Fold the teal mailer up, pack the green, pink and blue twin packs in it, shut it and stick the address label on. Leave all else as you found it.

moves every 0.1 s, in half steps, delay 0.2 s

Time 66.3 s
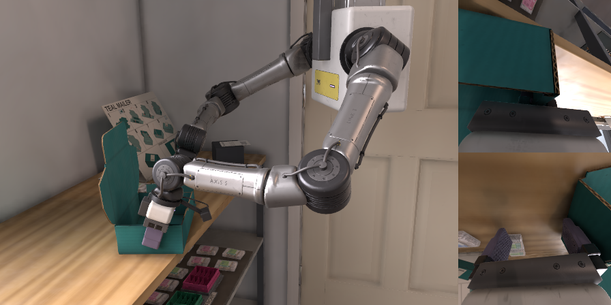C515 R455616569466594501495500400092e493554645 L451615480466594501496499400009e544570452

R501458461
R502462455
R501470451
R502474449
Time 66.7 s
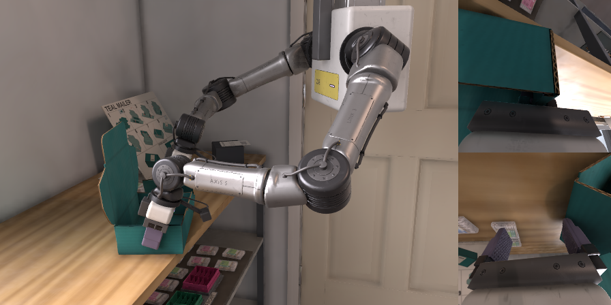C515 R454606565466594502496501400091e491550642 L451615479466594501496499400009e544569452

R501478444500500500468
R500480432
R500482419e497486416
R501488423e500486419
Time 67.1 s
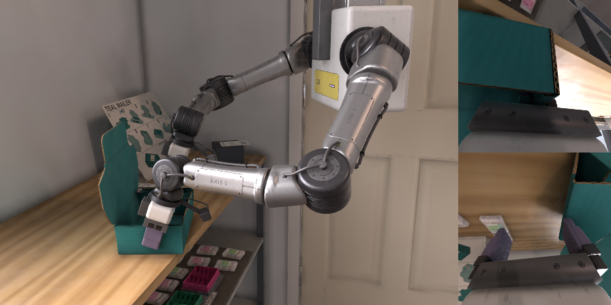C515 R454600554466594501496499400093e489548633 L451615479466594501496499400009e544569452

R499498437
R500516454
R500530463
R501540475
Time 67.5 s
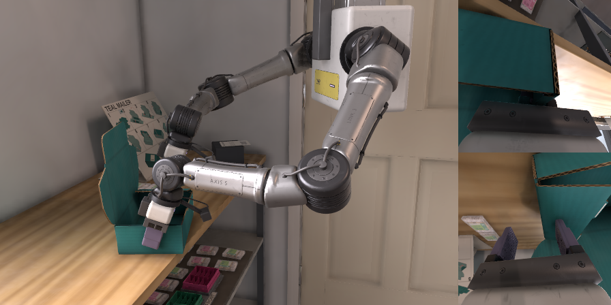C515 R453597539466594502496500400065e489546617 L451615480466594501496499400009e544569452

R501544488
R501544502
R501542511
R501538517502500501500
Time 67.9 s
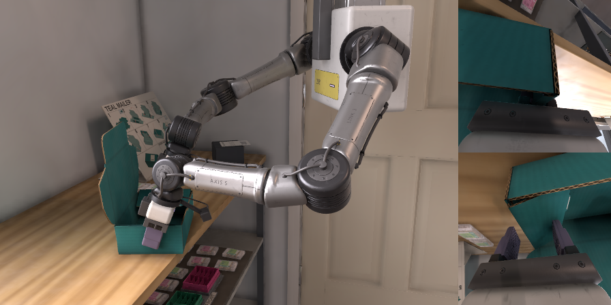C515 R453604533466594501496500400060e491549610 L451615480466594501496500400009e544569452

R501534519
R500524515
hold
hold
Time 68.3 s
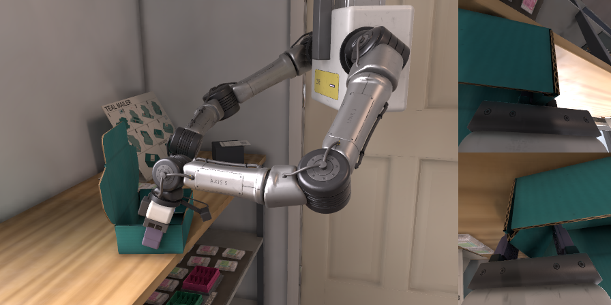C515 R453612535466594502496500400060e493553611 L451615480466594501496500400009e544569452

R499500502502500501460
R499500502502500501460
R501500502500500500460
R501500502500500500460
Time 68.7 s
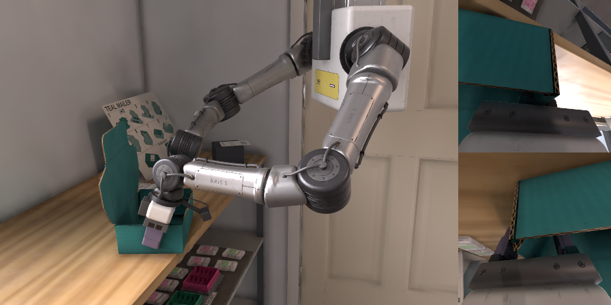C515 R453613536466594502496501400060e493554612 L451615480466594501496500400009e544569453

R501502502500500500460
R499502504502500501462
hold
hold
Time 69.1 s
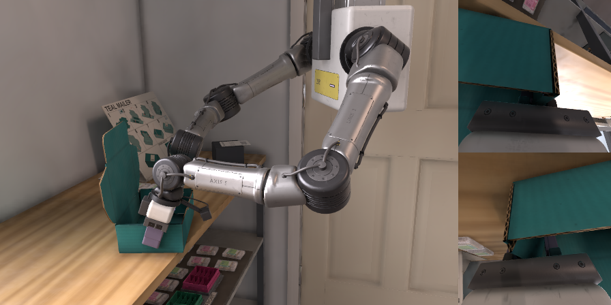C515 R454613535466594501496500400025e493554611 L451615481466594502496500400009e543570453

hold
hold
hold
hold
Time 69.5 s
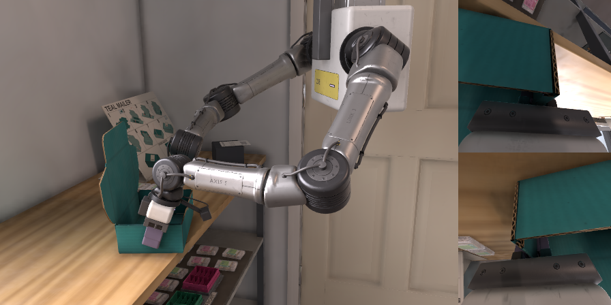C515 R453613537466594502496500400010e493554612 L451615481466594502496500400009e543570453

hold
hold
hold
hold
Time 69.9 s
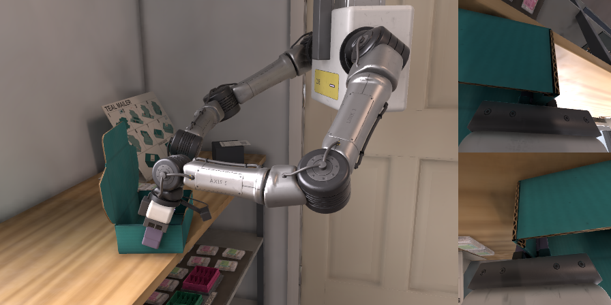C515 R453613537466594502496500400009e493554612 L451615480466594501496500400009e543569453

R502510499
R502518499500500500507e500500492
R502526499e503504490
R502534499
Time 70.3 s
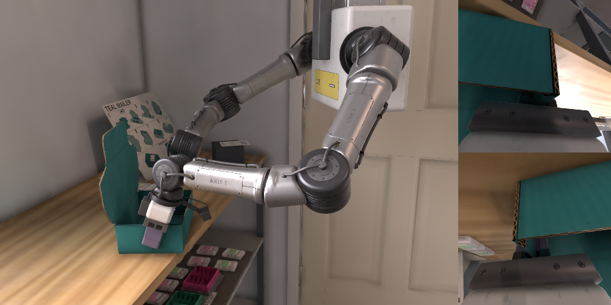C515 R453613537466594502496500400009e493554612 L451615480466594501496500400009e544569453

R503538497
R503538497 L502504499500500500510
R502538499 L502504499500500500507
R501540498
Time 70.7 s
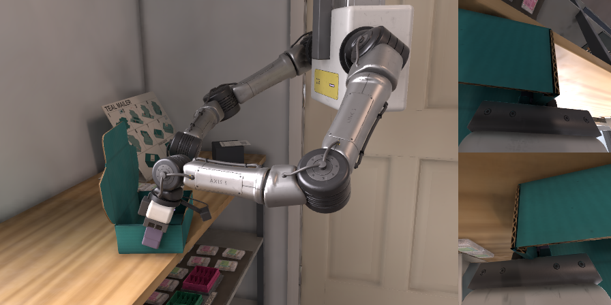C515 R453615537467594502496501400010e493553611 L450615480466594501496500400009e544569452

R501542498
R501542498
R501542498
hold
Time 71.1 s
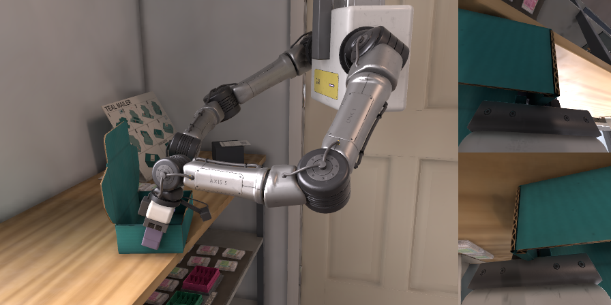C515 R453616537468595502496500400010e494554611 L450615481466594501496500400016e544569452

hold
hold
R498532499 L502504501500500500484
R498522501500500506490
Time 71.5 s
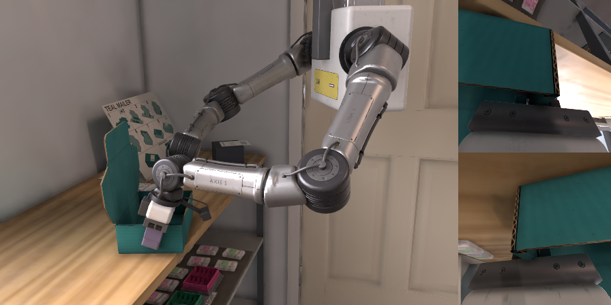C515 R453616536468595502496500400010e493554611 L450615481466594501496500400016e544569452

R496512501
R496502501
R496500501 L501504502
R495500503 L501504504499498502500
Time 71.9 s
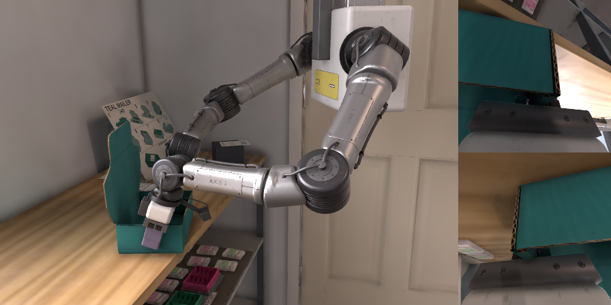C515 R453615536468595502496500400010e493554611 L451615480467594502496500400013e543570453

R489498516499494504500 L503502518499494502500
R481498532499488504500 L507502535500488500500
R475498545499482504500 L513502551500482500500
R471500550499480502500 L515502556500480500500
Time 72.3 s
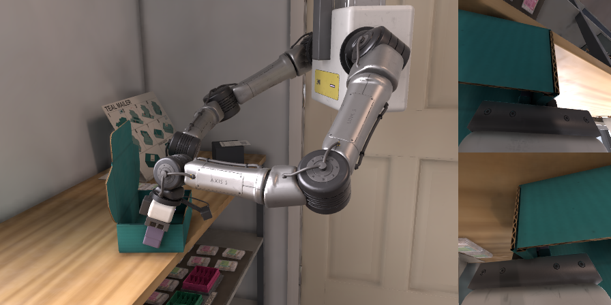C515 R452615538467594500499500400009e493554613 L451614482466594500499500400009e544570453

R471500550499478502500e487486553 L515502558501478498500
R472500548499480502500 L515504558501480498500
R476500543501482502500 L512504553500482500500
R480502534499484502513 L512506545500484500513
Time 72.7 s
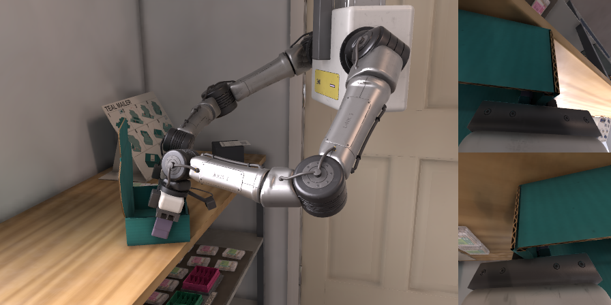C515 R446615549467594495515500401009e491552624 L454614493466594494515499401009e543574458

R489502518 L509506525
R496502507499498502500 L505506512
R500502500
L501506502
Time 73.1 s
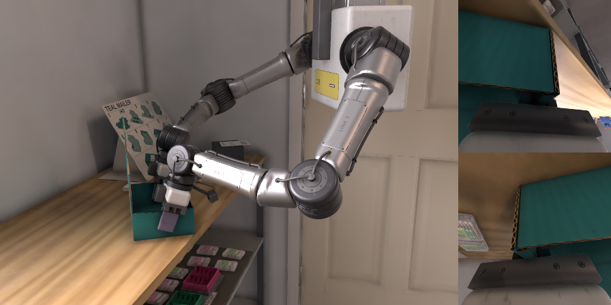C515 R443615555468594492524500403009e490551631 L456614500466594491524499403009e542577463

hold
L500504500500500500500
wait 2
R504474501500500500518 L502472499500500500518
R505442504 L504440499
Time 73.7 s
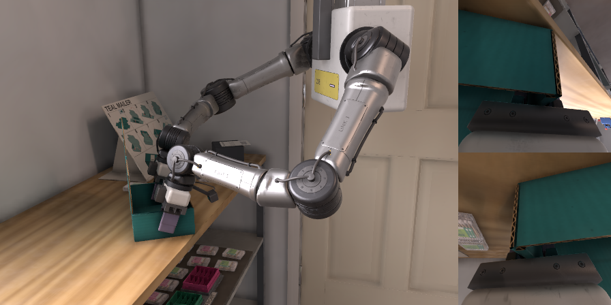C515 R443615555467594492524500403022e490551631 L456615501467594492524500403022e542577463

R501414504 L503414497
R499408510e483450524 L505408491e486468475
R500414529499502502500 L513414475499500502500
R499428548499500504500 L521428456499500504500
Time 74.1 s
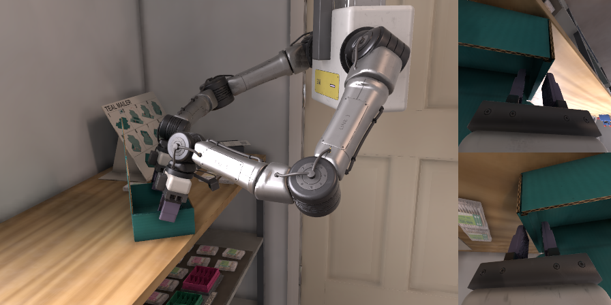C515 R444604555467594492524500403031e488546634 L457604501467594492524500403036e540575461

R498448553499500504500 L524448453499500504500
R498466545501500504500 L520464460499500504500
R496482528 L511480474
R497492512 L506492487
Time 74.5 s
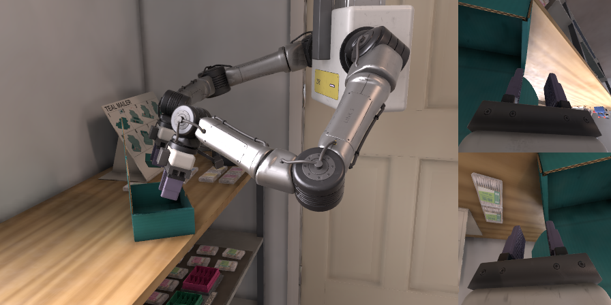C515 R444589564465593491524500403040e487538644 L460589493465593491524500403040e542569453

R499498504
hold
hold
hold
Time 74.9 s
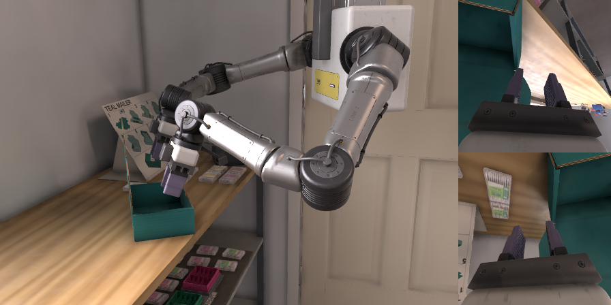C515 R443586567464593491524500403040e487537648 L462586490464593491524500403040e544567450

hold
hold
L498498499
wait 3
R484514529500518485526 L519498493499506504460
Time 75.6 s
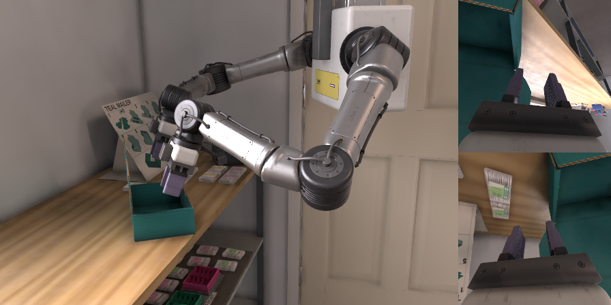C515 R443586567464593492524500403040e487537648 L462586490464593491524500403040e543567450

R468528562500538471500 L539494486498512508500
R456538583499552460500e505508512 L556492476499514510500
R455542587499554458500e505510505 L561492475499516510500
R459554578500548463500e504518493 L559492475499518512500
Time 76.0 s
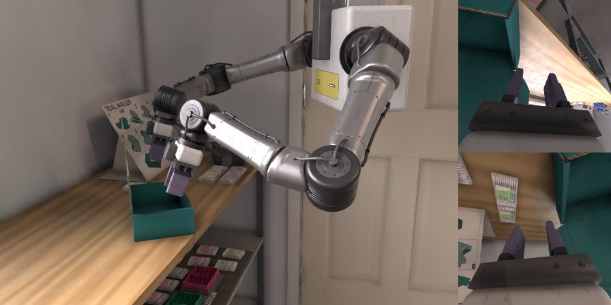C515 R440589573472596495511499401040e488538649 L465585488461592492520500402039e548567447

R469568560500538471500e505526483 L554492478499516510500
R485570531500520484500 L547494480498512508500
R495564511 L535496485498510506500
R498540501 L521498491
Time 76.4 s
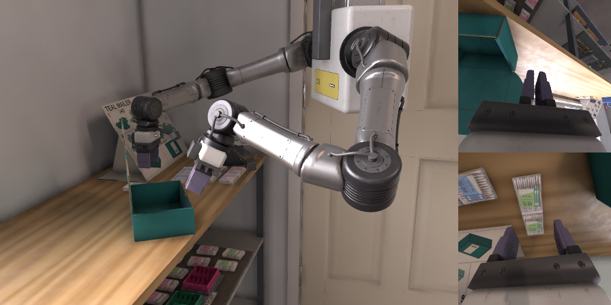C515 R432600589498600500477499403066e489541648 L477583483453588496508500400003e562562437

R499518502501500502500 L509498496
R498504501 L502500501499502502500
hold
L501500498500500500500
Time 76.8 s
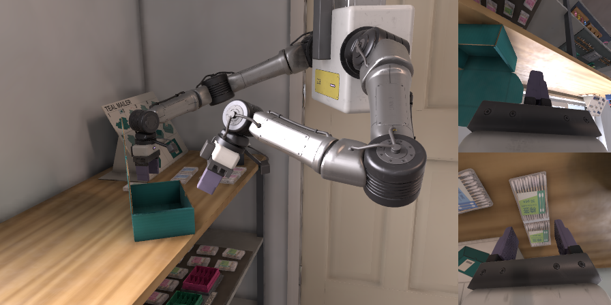C515 R431609591500600500474500403066e490545645 L483583481450587498504500400000e569558433

hold
R500502500500500500494
R500524500
R500548500
